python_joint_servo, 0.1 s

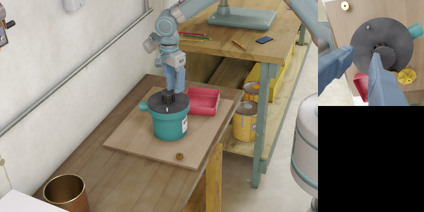R joints -15 34 91 0 56 125, 599 159 231, -1 0 -100, 94 -34 -1, 30. Torso joints 204. Base. Camera -58 1294 1017, 45 -70 -55, -86 -50 -6
arm.servo_j([-0.269, 0.595, 1.586, 0.007, 0.970, 2.187])
arm.gripper.move(0.030)
torso.move(0.204)
base.move(0.000, 0.000, 0.000)

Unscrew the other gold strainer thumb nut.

arm.servo_j([-0.190, 0.641, 1.513, -0.004, 0.995, 2.517])
